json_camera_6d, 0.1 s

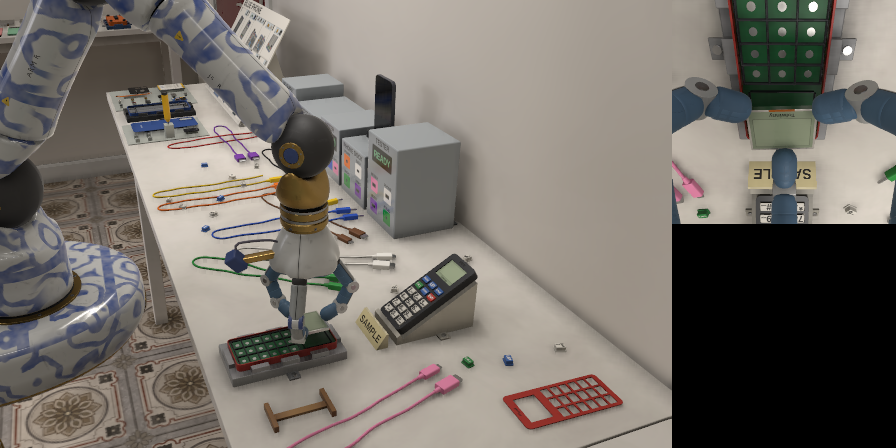R -40 133 902, -1 89 45, 14 -44 89, 42, tips 0 -31 133, 25 14 133, -25 14 133. Base. Camera 567, 0 -89 -45
{"arm": {"position": [-0.040, 0.133, 0.902], "rotation": [-0.991, -0.067, 0.119, 0.136, -0.443, 0.886], "gripper": 0.042, "thumb": [0.000, -0.031, 0.133], "index": [0.025, 0.014, 0.133], "middle": [-0.025, 0.014, 0.133]}, "base": [0.000, 0.000, 0.000]}

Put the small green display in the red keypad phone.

{"arm": {"position": [-0.040, 0.135, 0.902], "rotation": [-0.991, -0.062, 0.121, 0.136, -0.441, 0.887], "gripper": 0.028, "thumb": [0.000, -0.026, 0.131], "index": [0.020, 0.010, 0.130], "middle": [-0.019, 0.011, 0.130]}, "base": [0.000, 0.000, 0.000]}
